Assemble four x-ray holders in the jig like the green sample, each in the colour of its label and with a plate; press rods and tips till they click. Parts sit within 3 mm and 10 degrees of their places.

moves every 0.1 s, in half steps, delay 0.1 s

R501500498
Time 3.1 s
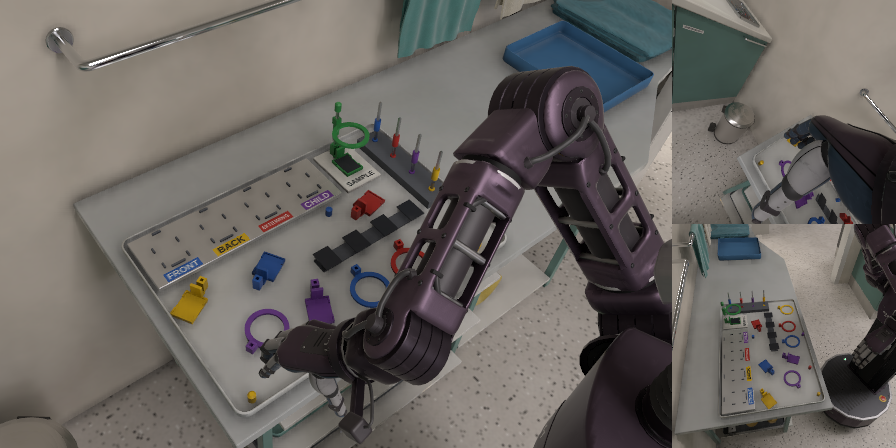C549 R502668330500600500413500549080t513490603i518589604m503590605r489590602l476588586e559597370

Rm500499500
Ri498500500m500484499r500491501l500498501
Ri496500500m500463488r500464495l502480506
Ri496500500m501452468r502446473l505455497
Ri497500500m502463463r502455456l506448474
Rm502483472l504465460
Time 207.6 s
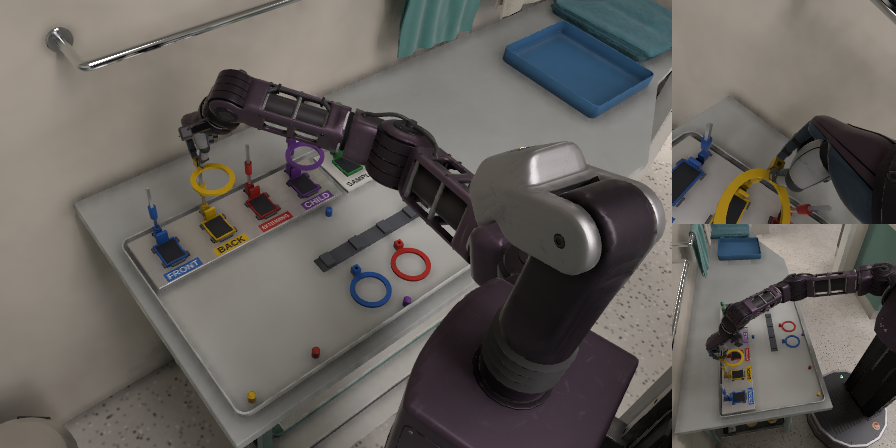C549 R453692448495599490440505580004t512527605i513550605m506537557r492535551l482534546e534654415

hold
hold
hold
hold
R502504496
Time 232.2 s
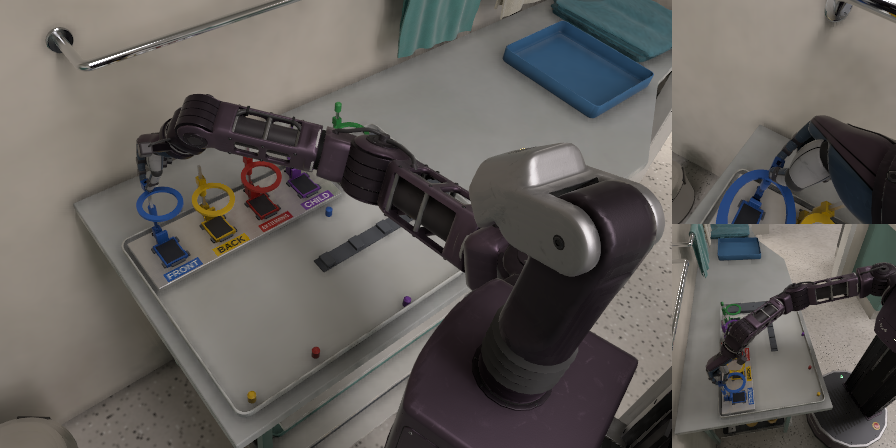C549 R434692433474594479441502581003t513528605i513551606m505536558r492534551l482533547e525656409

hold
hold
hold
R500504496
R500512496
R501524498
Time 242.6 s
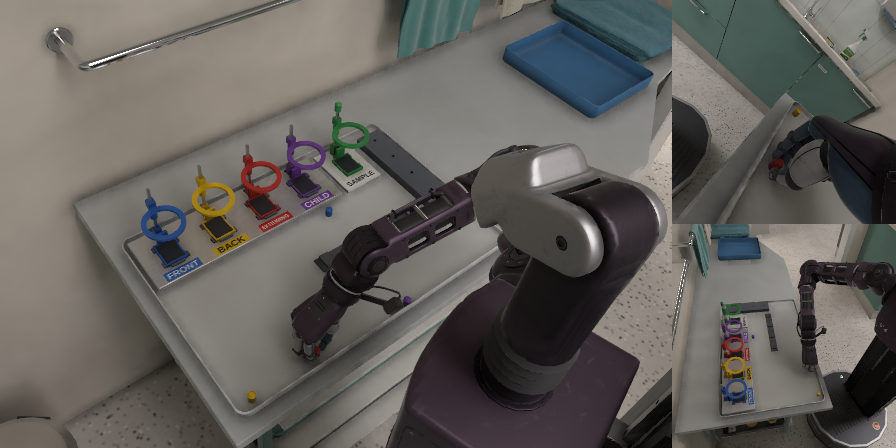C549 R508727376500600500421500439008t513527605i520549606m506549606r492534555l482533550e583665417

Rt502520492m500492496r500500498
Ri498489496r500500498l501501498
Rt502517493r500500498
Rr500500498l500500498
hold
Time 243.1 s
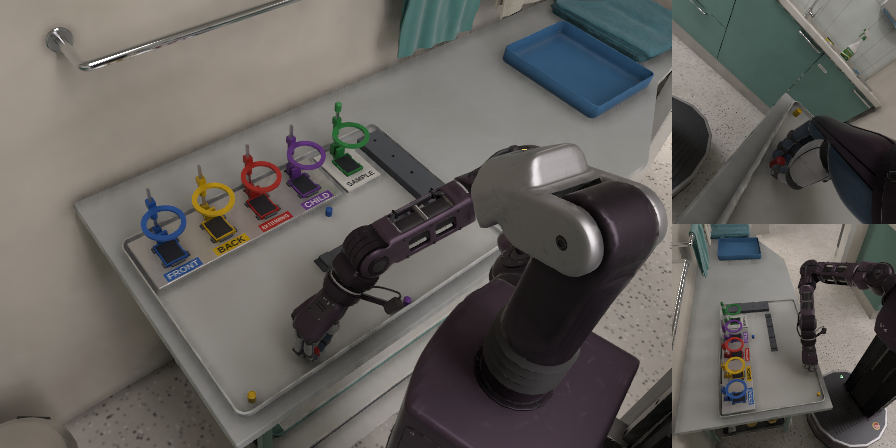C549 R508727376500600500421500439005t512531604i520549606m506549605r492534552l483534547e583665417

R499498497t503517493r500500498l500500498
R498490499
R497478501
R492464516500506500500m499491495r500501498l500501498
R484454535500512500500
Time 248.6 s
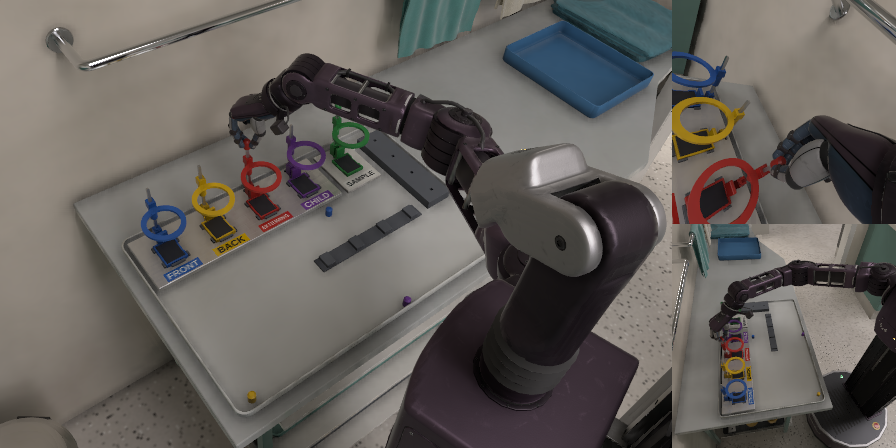C549 R473694463496600505407494537004t512531604i520548605m505548605r492536547l482535543e555652422

hold
R502508496
hold
hold
R502506496501502498500
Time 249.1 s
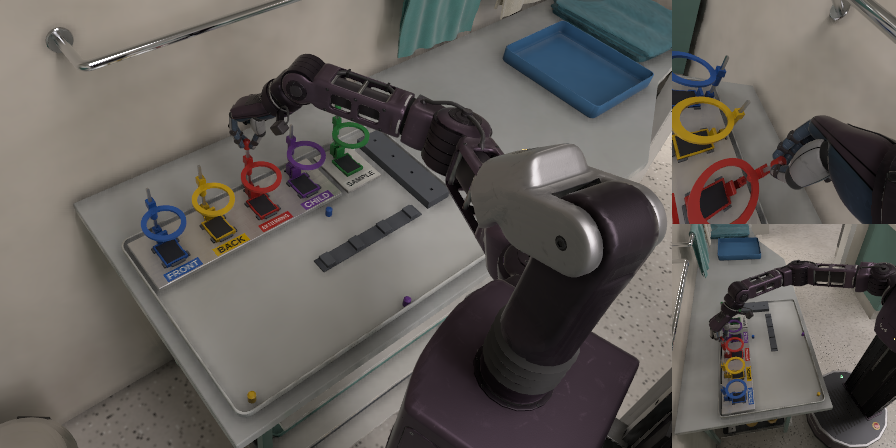C549 R473694463496600505407494537004t513531604i520548605m505548604r492536547l482535543e555652422

R500506496503502499500
hold
R503508495502500501500
Rt503516494
R502510496
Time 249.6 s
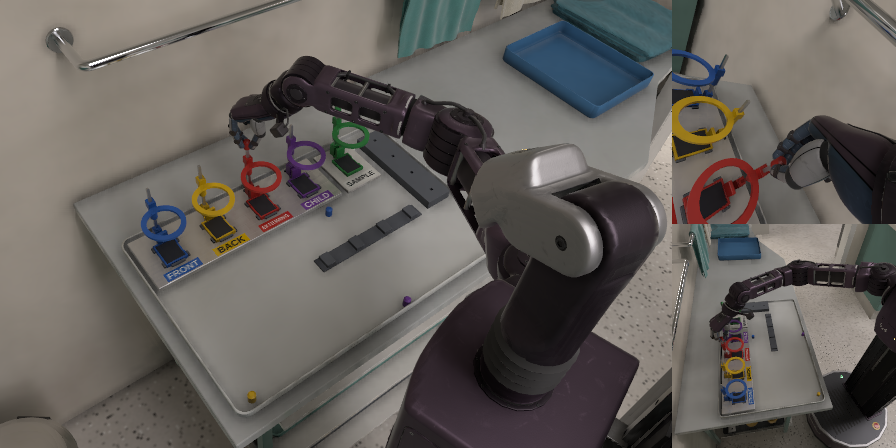C549 R473694463495600507408493538004t513531604i520548605m505549605r492536547l482535543e556652422

hold
hold
R502508496499498502500
R503506497499498506500
R503508497499500506500
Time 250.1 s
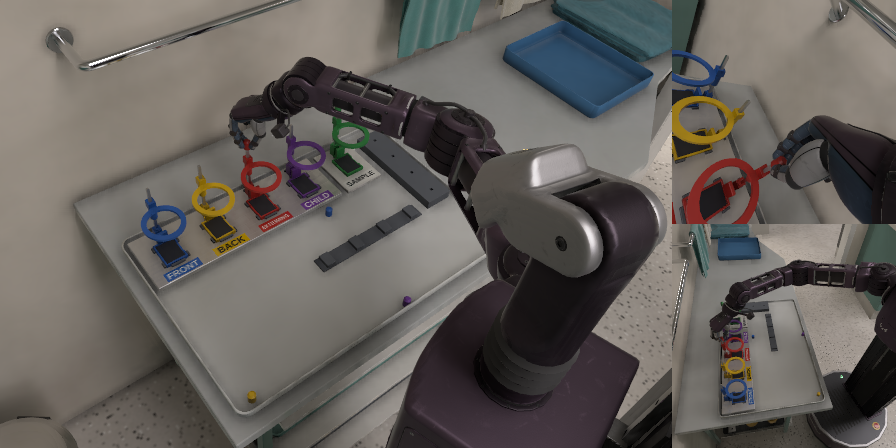C549 R473694463494600507408492537004t513531604i519548605m505549604r492536547l482535543e556653422

R502508496498500504500
R502508496
R502510496
R502510496500500500500
hold
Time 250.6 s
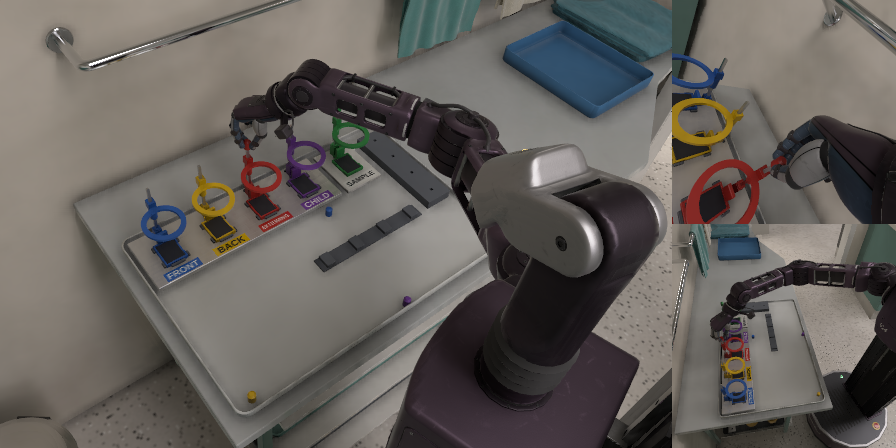C549 R473694463490599506408489537004t513531604i519548605m505549604r492536547l482535543e558654422

hold
R500508496496500494500
R500506496495500491500
R499504497495500491500
R501504498497500492500
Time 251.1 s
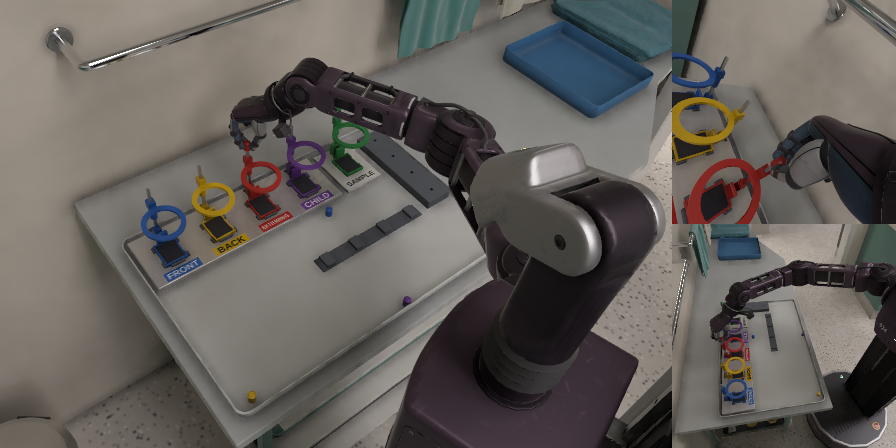C549 R473695463493600505408491538004t513531604i519548605m505549605r492536547l482535543e557653422

R500504496
R500506496
hold
R502504496
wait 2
R502506496500500500500
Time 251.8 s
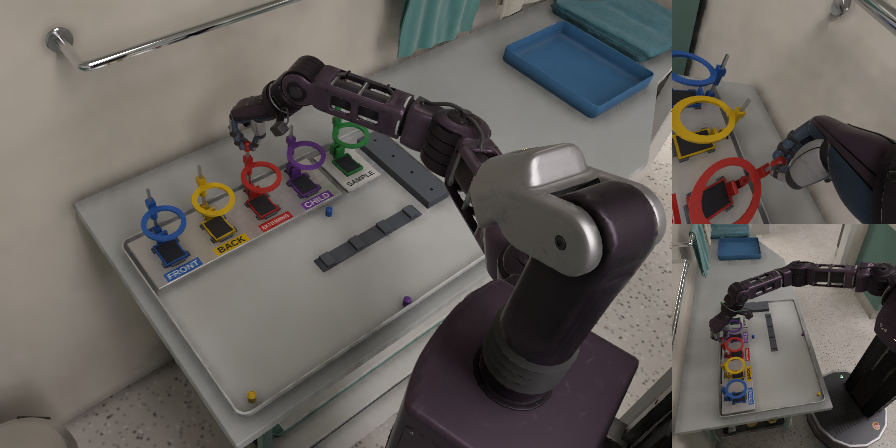C549 R473695463496600504408495538004t513531604i519548605m505549605r492536547l482535543e555653421

R502506496501500503500
R502508496
hold
hold
R502502496
R502494496
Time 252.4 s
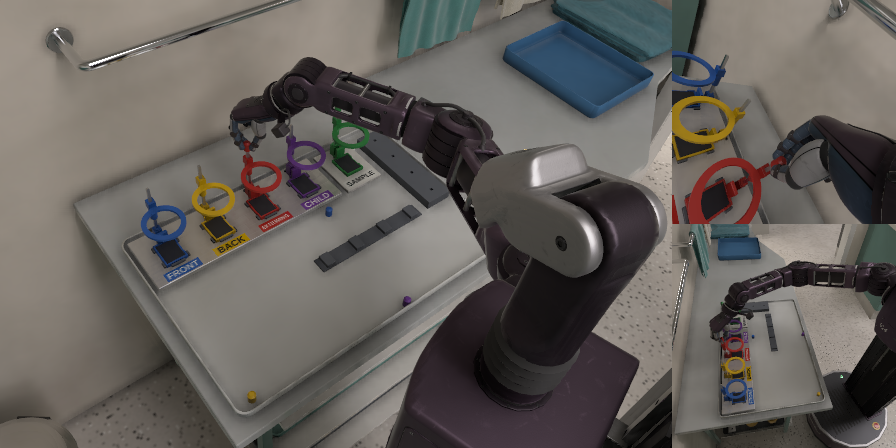C549 R473695463494600504408493538004t513531604i519548605m505549605r492536547l482535543e556653421

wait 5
R499500497
hold
hold
hold
Rt501509497i499494498m500496498
Rt500499500i500499500m500499500
Rt500498500i500502500m500502500
R502500496t500496500i500504500m500504500
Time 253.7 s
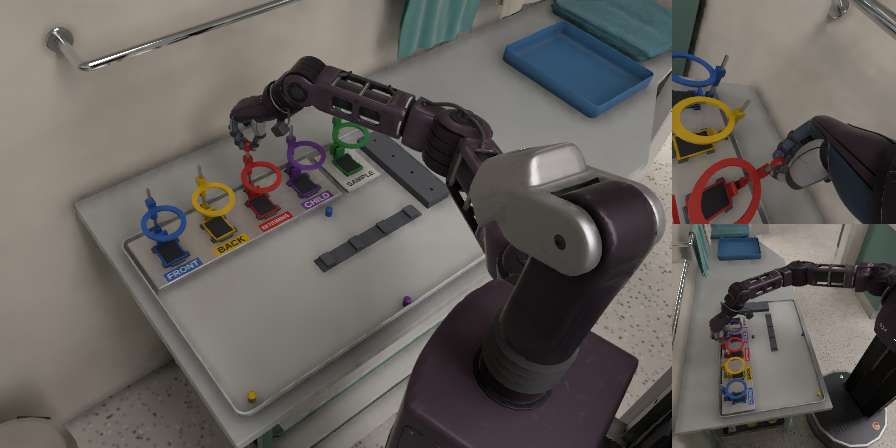C549 R473695463495600504408494538006t512530604i520548605m505549605r492536547l482535543e556653422

Rt501492500i500509500m500509500r500500501l500500501
Ri500510500m500510500r500499504l500498504
Ri500507500m500509500r500499503l500499503
Rt500498500i500502500m500502500r500498505l501498505
Rm500499500r500499504
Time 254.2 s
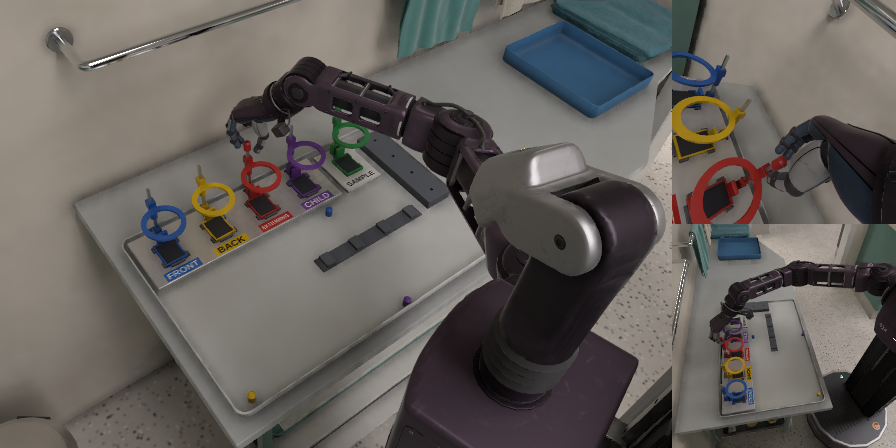C549 R473695463495600504408494538024t513522604i520558605m505559605r492535550l481534546e556653422

Rm500497500r500499504
hold
Rl500500501
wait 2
R499488497t500503499i500498499
R502476496t500509498i500495499m500497499r500500499l500500499
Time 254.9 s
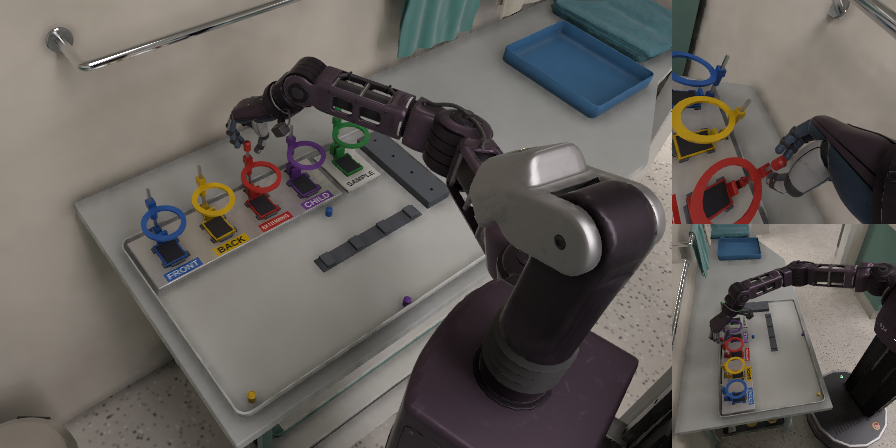C549 R473695463495600504408494538024t513521604i520558605m505558605r492534555l482533550e556653422

R505464494499498497500t500504500i500498500m500499500r500500501l501500500
R512460488498496495500t501509498i500496499m500496499r500500499l500500499
R533474471497490492500t500495501i500502501m500501501r500500501l500500501
R554494454497484492500
R574514439498478495500e587498502
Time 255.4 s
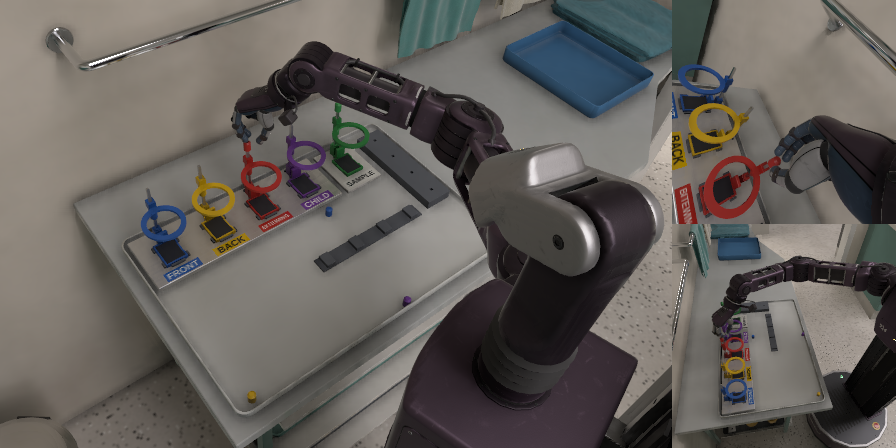C549 R478688459499600502406498533015t513527603i520555605m505555605r492534555l482533550e559650422

R585528429499474497500i500501500e605498496
R591538425498472499500e606496489
R592544424496472498500e602490483
R592544424498472499500
R591544423498470499500
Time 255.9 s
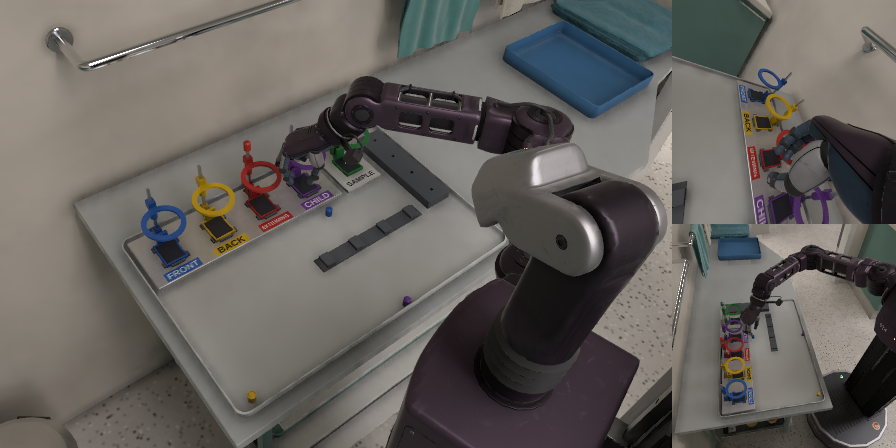C549 R500697441500600502401500511022t513522604i520556605m505557605r492534556l482533550e584649421

R590544425498470499500
R590544425498472499500
R592544425496472498500
R592544425496472498500
R590544425498472499500
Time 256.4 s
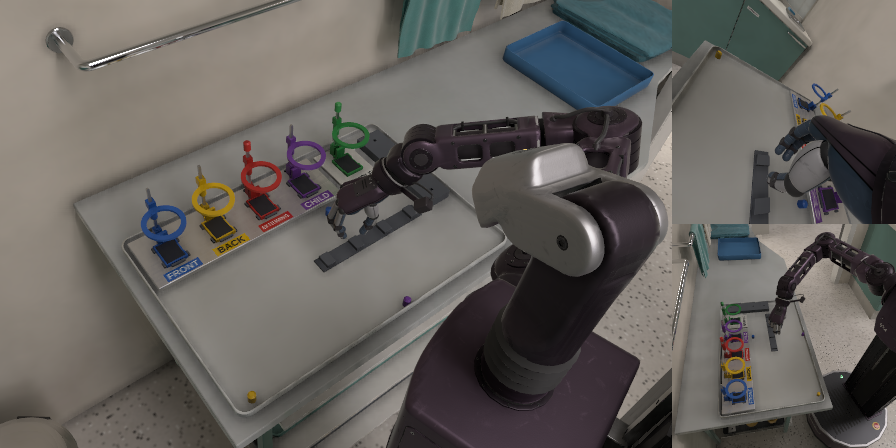C549 R524708422500600501401500485022t513522604i520556605m505557605r492534556l482533550e605642413

R589544426498472499500
R582544432498474499500
R571542440498478499500
R548534458498484499500
R526524477
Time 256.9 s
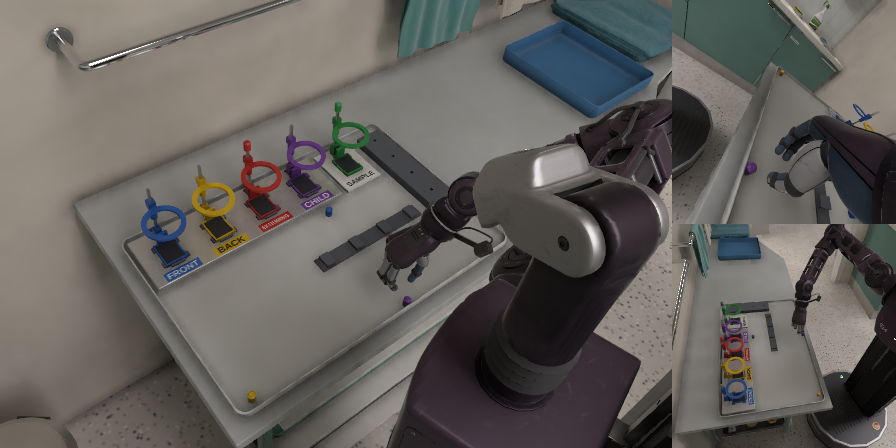C549 R545719405500600501407500463022t513522604i520556605m505557605r492534556l482533550e615633407

R509512489500496500500
R502504496
hold
hold
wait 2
R496500498
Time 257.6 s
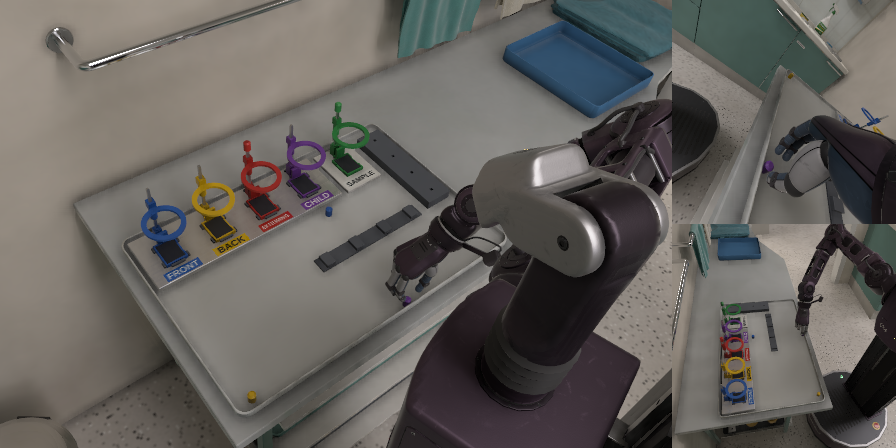C549 R548722403500600500408500461022t513522604i520556605m505557605r492534556l482533550e616633406

hold
R496500498
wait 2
R498500499500496500500
R496500498500494500500
R496498498500494500500
hold
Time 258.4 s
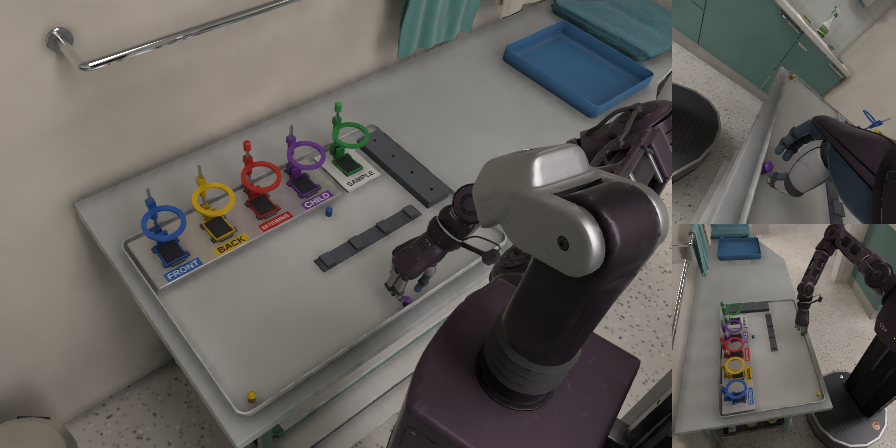C549 R547722403500600500409500458022t513522604i520556605m505557605r492534556l482533550e615633406

hold
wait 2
R500514500501502498500
R500528500
R498530499
R498522499
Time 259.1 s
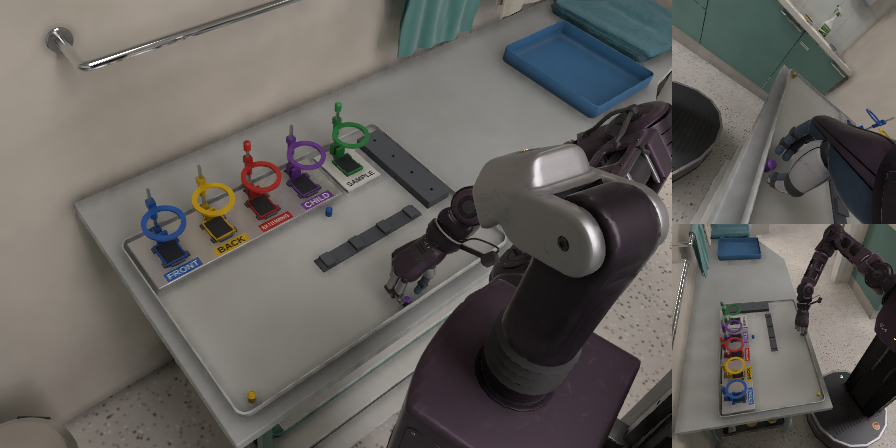C549 R548725403500600500409500458022t513522604i520556605m505557605r492534556l482533550e614635407

hold
R499502497
hold
hold
Rt500505500i500495500m500495500
hold
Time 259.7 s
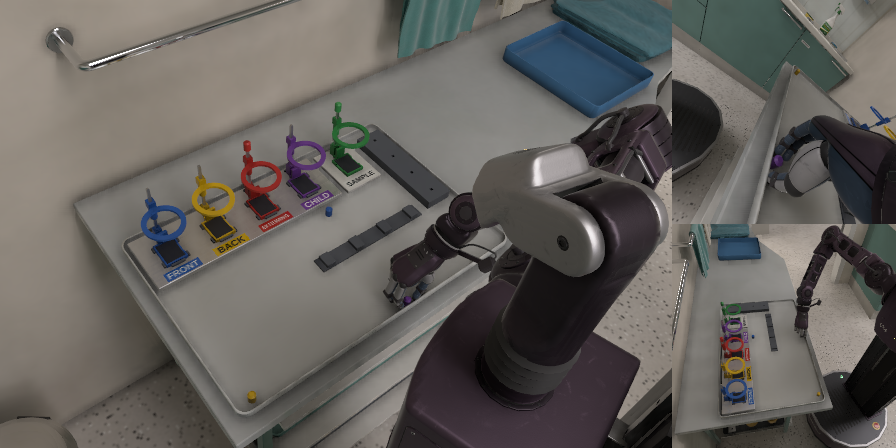C549 R548728404500600500409500458022t513522604i520556605m505557605r492534556l482533550e613637408

Ri500495500m500495500
Rt500504500i500495500m500495500
Rt500504500i500495500m500495500
Ri500494500m500495500
Rt500499500i500499500m500495500
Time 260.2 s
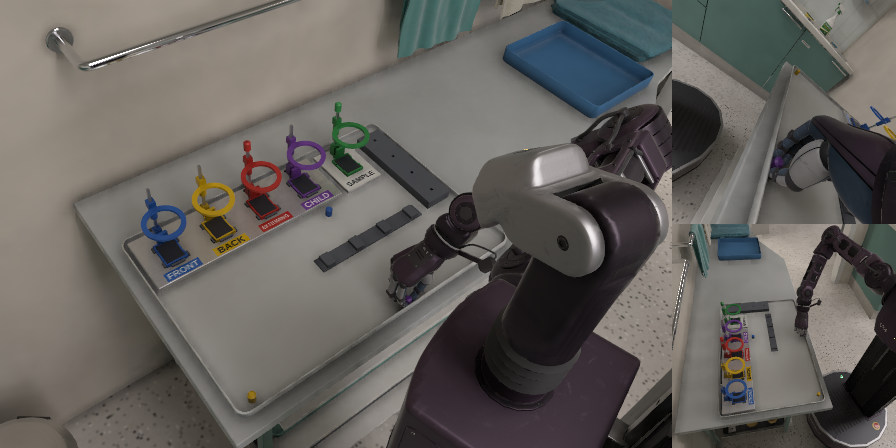C549 R548728403500600500409500458009t513528605i520550606m505548605r492534556l482533550e613637408

Rm500495500
Rt500503499i499496498m500499499
Rt501508498i499494498m500500499r500500498l500500499
Rl500500498
Rr500500497
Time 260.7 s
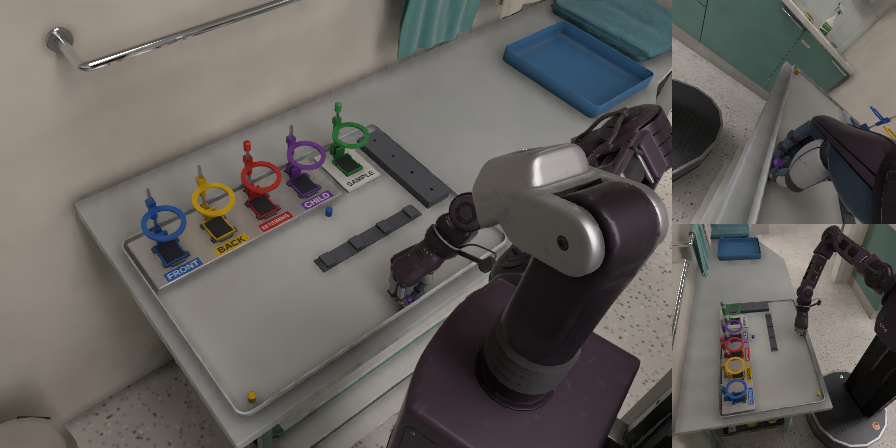C549 R548728404500600501409500458007t512527604i520549606m505546605r492534555l482533550e613637408

Rt501505499m500498499l500500498
Ri499495499r500500498l500500498
Rr500501498
Rt501510497i499494498m500497498l500501498
Rt502515495i498492497m499495497r500501498
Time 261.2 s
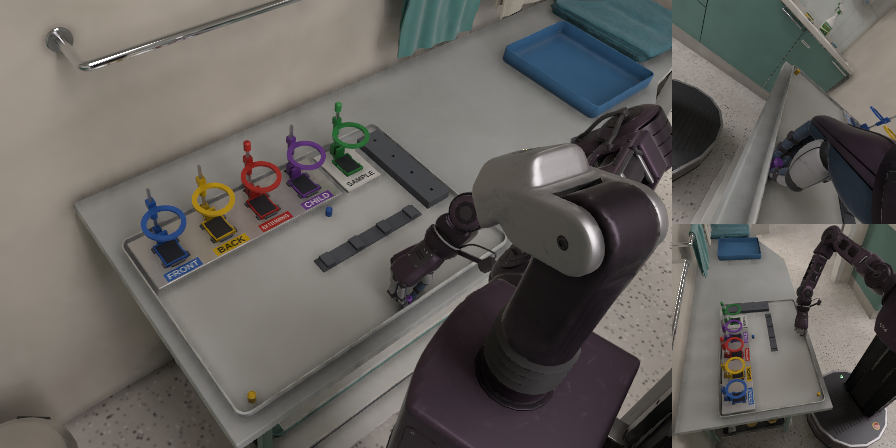C549 R547728404500600500409500458007t512528605i520548606m506546605r492534551l482533547e613637408

Ri498491497r500500498l501501498
hold
Rm500495498r499500498l500501498
Ri498490496
hold
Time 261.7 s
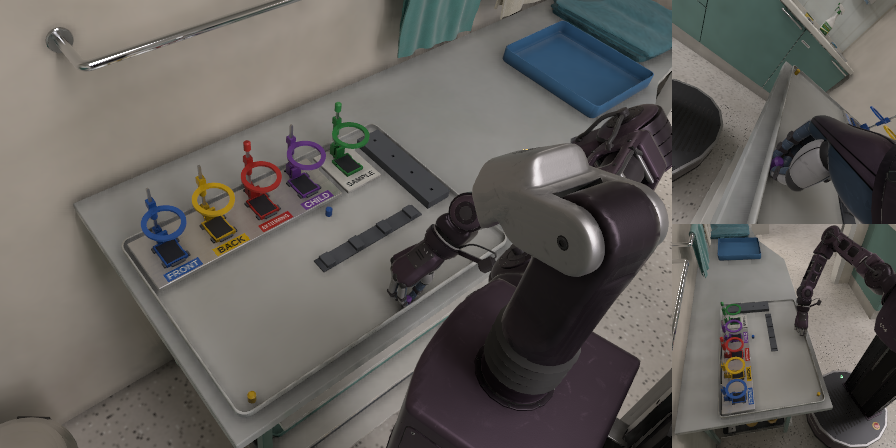C549 R548728404500600500409500458005t512529604i520549606m505545604r492534549l482535544e613637408

R496500500t503514495r500501499l500500499
R494498504498500499500
R493498506t503515495r500501499
R493500506i497490496r500501499
R494502504
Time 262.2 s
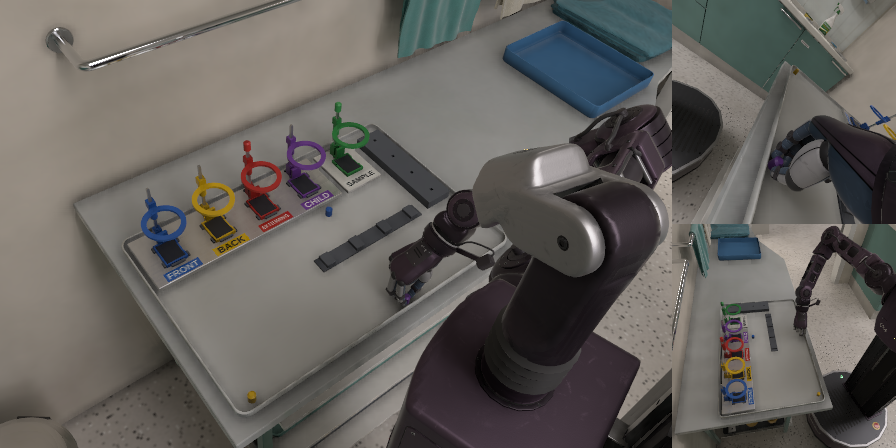C549 R547727405501600500409500458004t512529604i521548606m505545604r491535547l482535543e613637408

hold
hold
R496498498
hold
Ri498488496
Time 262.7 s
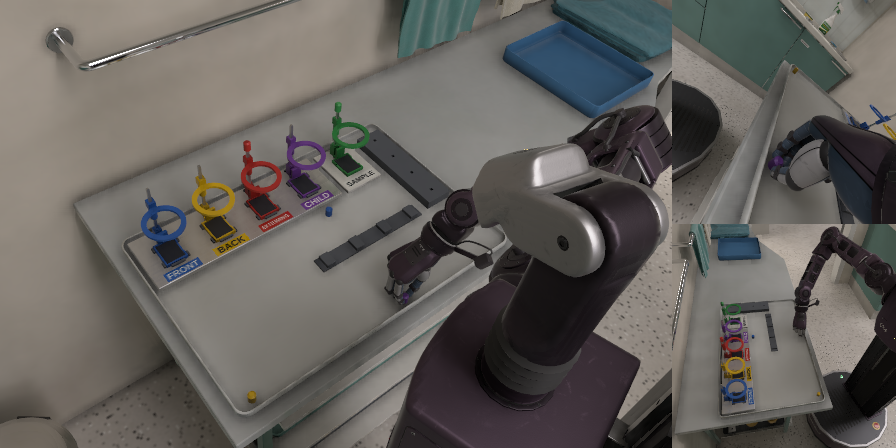C549 R546728405501600500409500458004t512530604i520549606m505544604r492536547l482535543e612638409

Rt502508498i499494498m500498499
Rt500499500i499500500m500499500
Rt500498500i499502500m500502500
Rt500496500i500504500m500505500
Rt500493500i500508499m500511500r500500501l500500501
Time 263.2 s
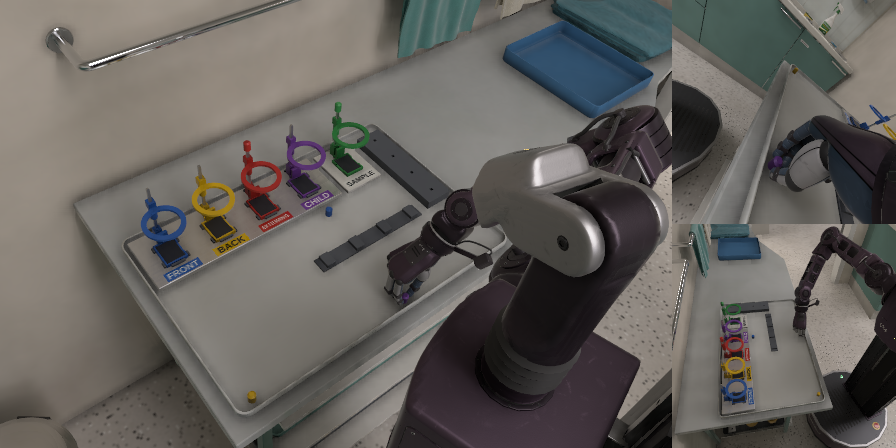C549 R546728405501600500409500458007t512528604i520550606m505545604r492536547l482535543e612638409

Rm500510501r500497503l501498502
Rt500497500i500504499r500498505l501498504
Rr500499503l500499503
Rt501501500i500499500r500500502l500500502
Rr500500502l500500501
Rl500500501
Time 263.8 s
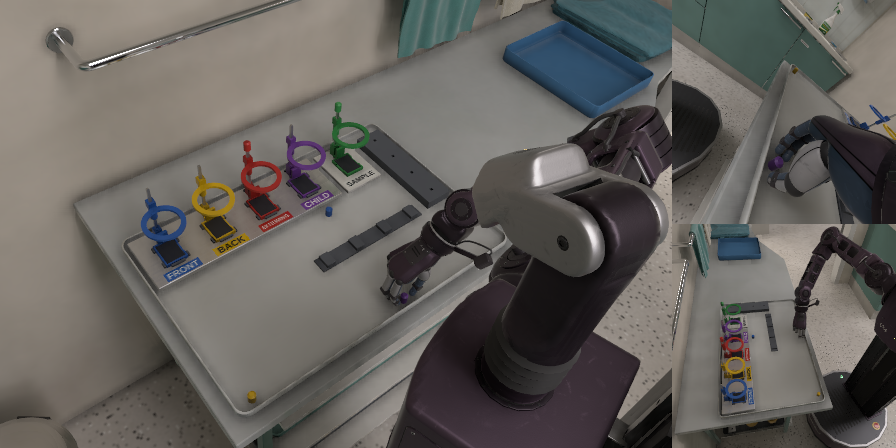C549 R546728405501600500409500458021t513523604i520557605m505556605r492534552l482533547e612638409

Rl500500501
Rr500500502l500500501
Rl501500501
R500498496502500501500r500500502l501500501
Rl500500501
Rr500500501l500500502
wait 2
Rt500505500i500495500m500495500
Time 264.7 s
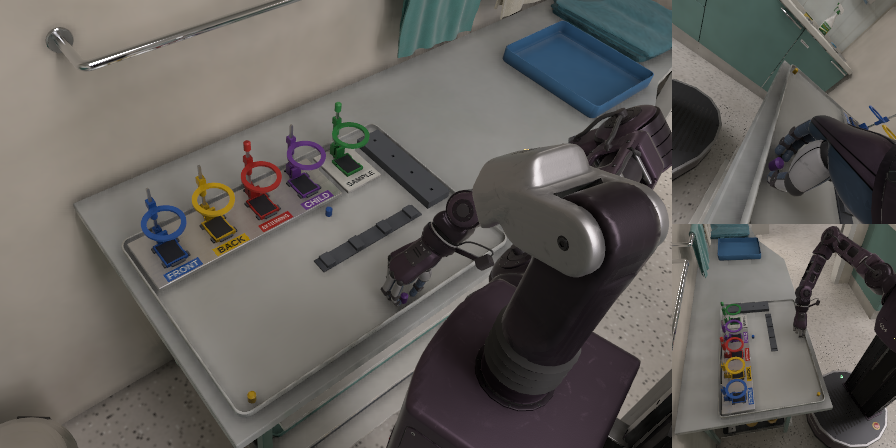C549 R546727405500600500409500458021t513523604i520556605m505556605r492534555l482533550e613637408

hold
Ri500495500m500495500
Rt500504500i500495500m500495500
Rt500504500i500495500m500495500
Rt500504500i500494500m500495500
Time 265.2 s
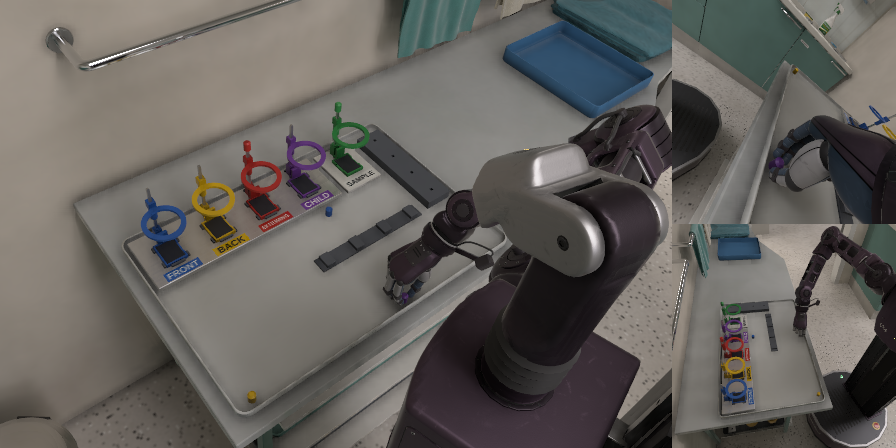C549 R546727405500600500409500458009t513528605i520550606m505550605r492534555l482533550e613637408

Rt500503499i499498499m500498499
Rt501511496i499495498m500496497r500500498l500500498
Rt502518492i498493496m499493495
Rt502520492i498491496m499492496r500500497l501500498
Ri498490496m499491496l501501498
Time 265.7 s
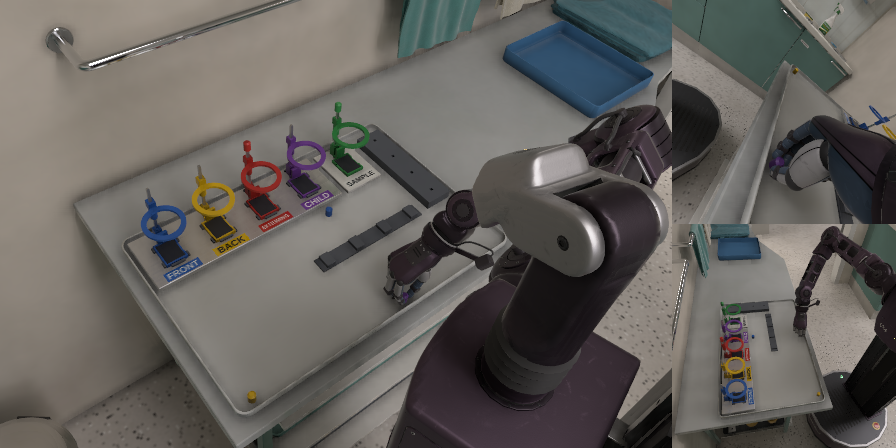C549 R546727405500600500409500458005t513530604i520549605m505548605r492534554l482533549e613637408

R499498497t502517494i498489496r500500498
Rr500500498l500500498
Rr500500498l500500498
R498500499
R498494499i497489496m501493497r500500498l500500498
R498484499
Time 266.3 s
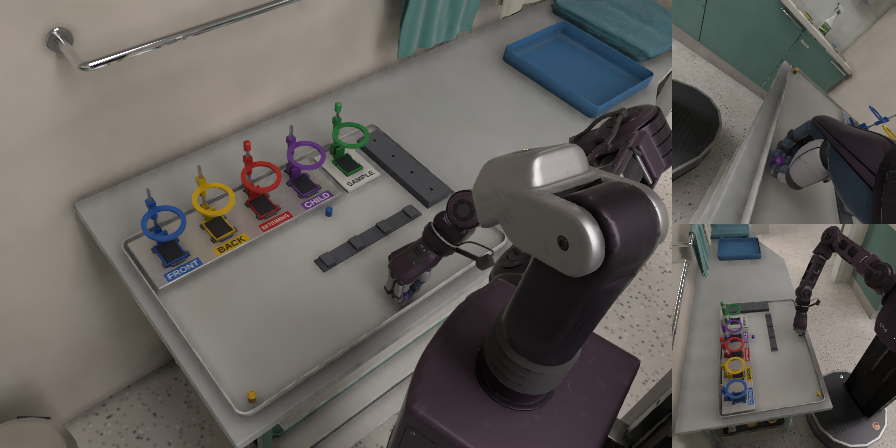C549 R547727405500600500409500458004t513531604i521549605m504547605r492534550l482534546e613637408

R490470508500504500500
R478454525500514500500t501516493r500501498l500501499
R462448549500526500500
R446448570500536500500
R435450584500544500500
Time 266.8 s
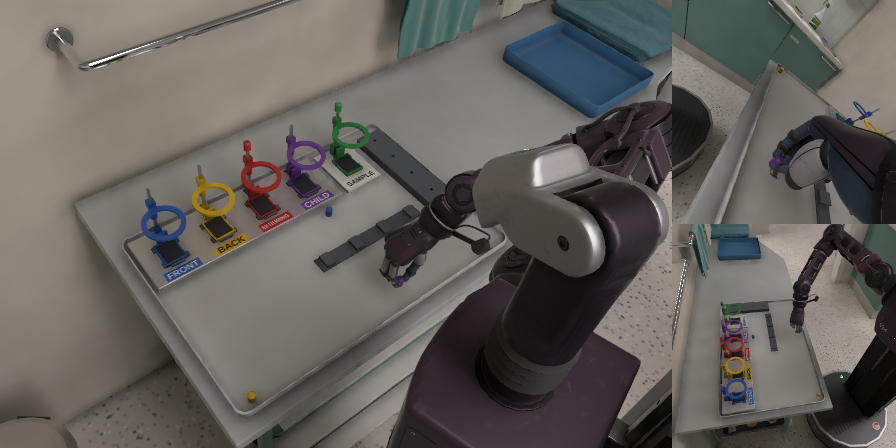C549 R543719410500600500406500467004t513531604i520550606m505547605r492534548l482534544e614634407

R430452591500548500500
R429452593500550500500t500516494r500501499l500501499
R431452594502550501500
R431452594502550501500
R429452593502550501500
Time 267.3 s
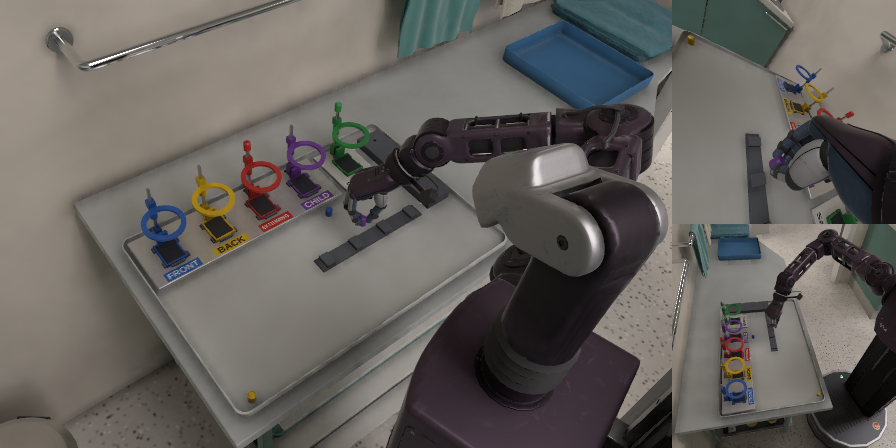C549 R525706434500600499400500509004t513531604i520549605m505547605r492535547l482535543e607640412

R429452593503550499500e433524531
R430452591503550499500e422520530
R429452593503548499500
R431458594502550501500
R432466590502548501500
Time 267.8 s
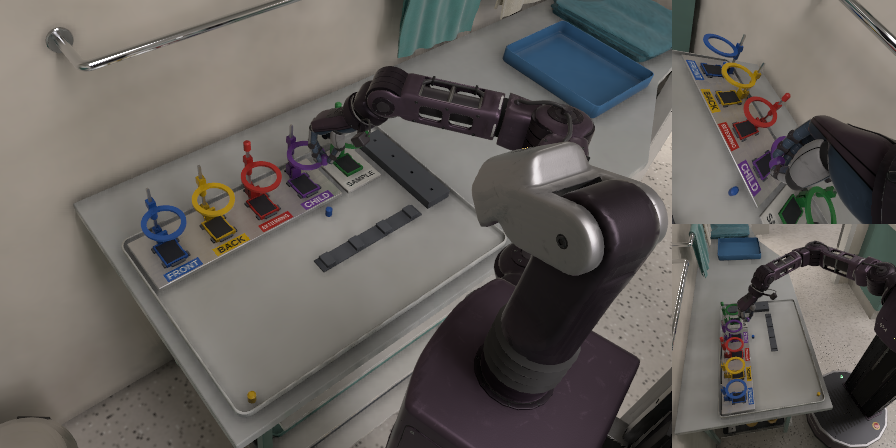C549 R509695456500600499412500547004t512531604i520549605m505547605r492535547l482535543e588647420

R437478579504544502500
R453490560504536502500
R470500537503524503500
R485504517504512502500
hold
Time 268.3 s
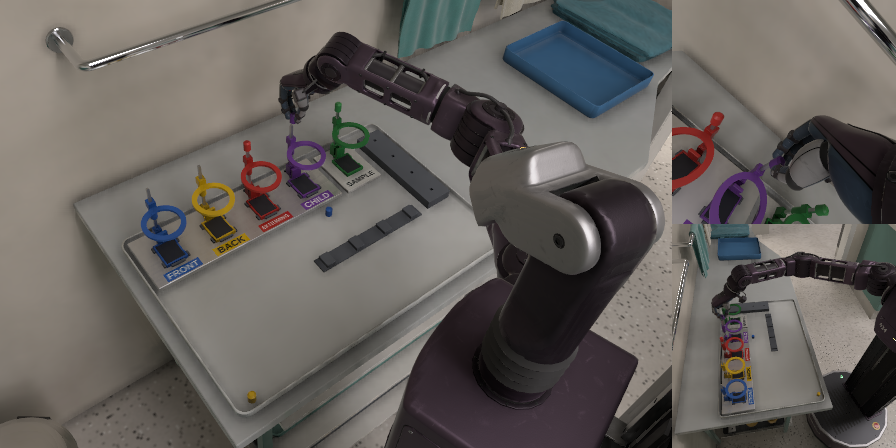C549 R493689477498600499437499578004t512531604i520549605m505547605r492535547l482535543e566650423

hold
hold
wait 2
R502498496
R503498497
hold
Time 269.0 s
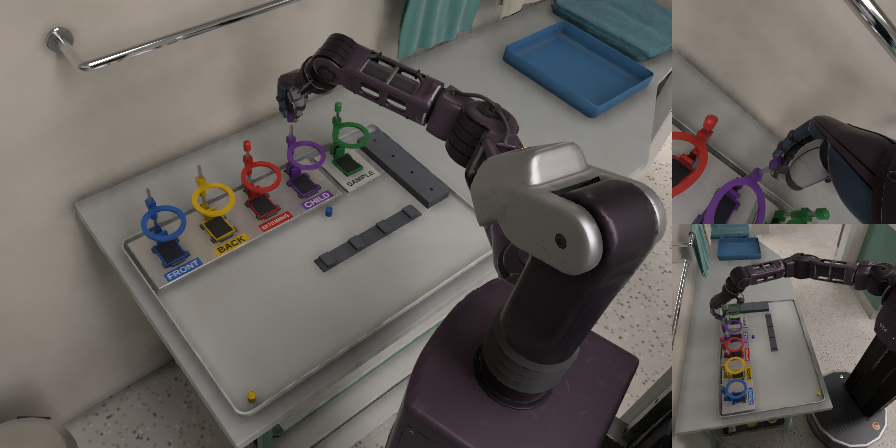C549 R493689478498600501439498579004t512531604i520549605m505547605r492535547l482535543e564650423

hold
hold
R498502495503500499500t503516494m499492496r499501500
R498506495506500496500
R498512495
R500514496503500497500
